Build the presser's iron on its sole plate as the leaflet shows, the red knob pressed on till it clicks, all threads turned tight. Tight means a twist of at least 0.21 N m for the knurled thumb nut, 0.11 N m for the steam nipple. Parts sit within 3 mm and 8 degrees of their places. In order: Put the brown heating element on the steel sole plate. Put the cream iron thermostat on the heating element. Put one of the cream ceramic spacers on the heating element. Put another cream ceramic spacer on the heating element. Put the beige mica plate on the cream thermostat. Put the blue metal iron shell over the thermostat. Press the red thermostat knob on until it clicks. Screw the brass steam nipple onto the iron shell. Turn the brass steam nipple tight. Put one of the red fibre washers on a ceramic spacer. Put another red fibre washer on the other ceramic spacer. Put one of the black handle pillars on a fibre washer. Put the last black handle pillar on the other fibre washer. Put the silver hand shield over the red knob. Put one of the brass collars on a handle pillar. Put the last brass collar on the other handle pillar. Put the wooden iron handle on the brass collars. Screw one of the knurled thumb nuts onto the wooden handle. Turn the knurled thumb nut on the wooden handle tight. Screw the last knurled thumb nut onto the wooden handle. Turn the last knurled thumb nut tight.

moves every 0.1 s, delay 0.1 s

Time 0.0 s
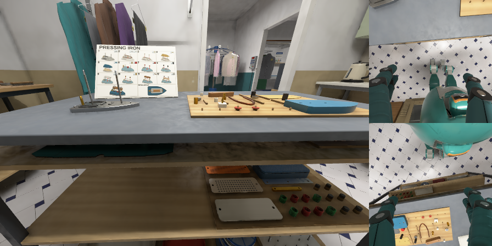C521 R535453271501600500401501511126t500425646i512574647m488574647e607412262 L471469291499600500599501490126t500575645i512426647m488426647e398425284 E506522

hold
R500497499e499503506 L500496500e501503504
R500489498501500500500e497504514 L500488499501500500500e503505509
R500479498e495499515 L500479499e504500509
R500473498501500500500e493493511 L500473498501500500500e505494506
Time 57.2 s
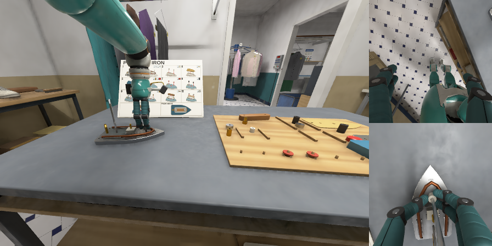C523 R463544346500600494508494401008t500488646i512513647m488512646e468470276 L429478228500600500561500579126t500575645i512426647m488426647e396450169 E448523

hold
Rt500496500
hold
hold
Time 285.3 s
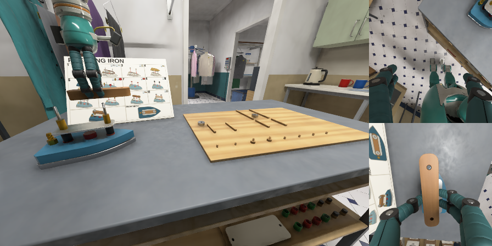C522 R442512332502600500537500407024t500479645i512521646m488521646e471449264 L432477233500600499561500579126t500575645i512426647m488426647e399448174 E448523

R478504486
R487507492
R494505497
R498502499
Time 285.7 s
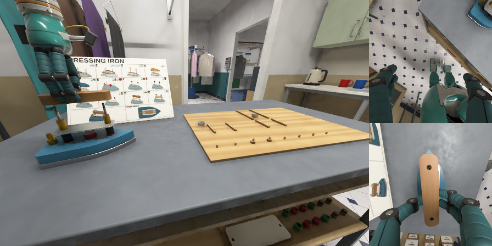C522 R433514326502600500537500407024t500479645i512521646m488521646e471452262 L432477233500600499562500579126t500575645i512426647m488426647e399448174 E448523

hold
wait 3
R500501500499500501500
R500502500
R501504500499500500500
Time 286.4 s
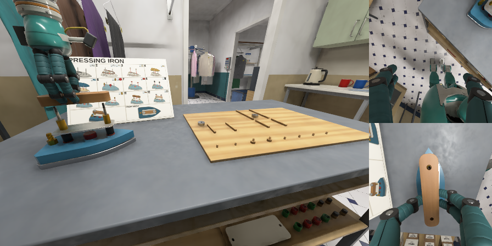C522 R433514326501600500537499407024t500479645i512521646m488521646e471452262 L432477233500600499562500579126t500575645i512426647m488426647e399448174 E448523

R501505500
R500505500
R500505500
R500506500
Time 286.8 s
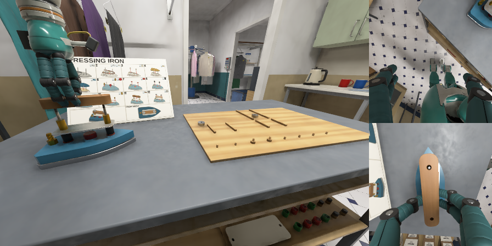C522 R433516326501600499537499407024t500479645i512521646m488521646e470453263 L432477233500600499561500579126t500575645i512426647m488426647e399448174 E448523

R500506500
R500505500
R500505500
R500505500
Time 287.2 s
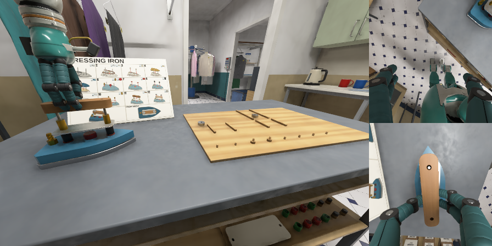C522 R433519326502600499537498407024t500479645i512521646m488521646e470454263 L432477233500600499562500579126t500575645i512426647m488426647e399448174 E448523

R500505500
R500505500
R500505500t500517494i500485495m500485495
R500505500
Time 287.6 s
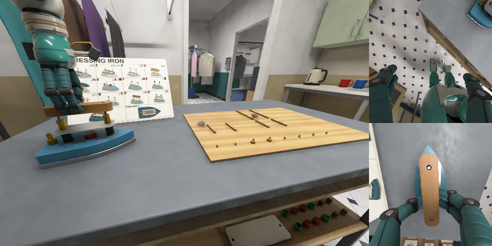C522 R433521326501600499537499407024t500479645i512521646m488521646e470455263 L432477233500600499562500579126t500575645i512426647m488426647e399448174 E448523

R500505500
R500505500
R500503500
hold
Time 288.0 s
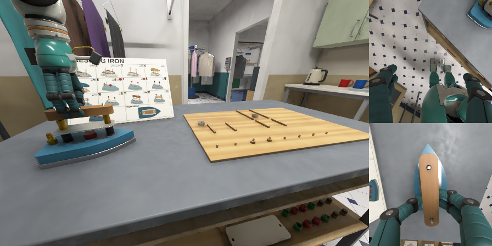C522 R433523326502600499537498407024t500479645i512521646m488521646e470456263 L432477233500600499562500579126t500575645i512426647m488426647e399448174 E448523

hold
Rt500513495i500489496m500489496
Rt500504499i500496499m500496499
Rt500499500i500501500m500501500
Rt500498500i500502500m500502500
Rt500497500i500503500m500503500
